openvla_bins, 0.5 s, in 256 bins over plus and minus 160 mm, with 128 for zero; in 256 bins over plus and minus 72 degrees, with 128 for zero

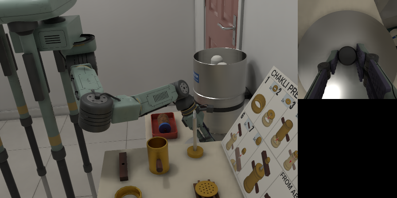R 240 164 1176, 55 80 25, -26 45 -85, 33. Base. Camera 744, -8 -89 -45

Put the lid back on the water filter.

124 102 115 128 128 128 2 128 128 128
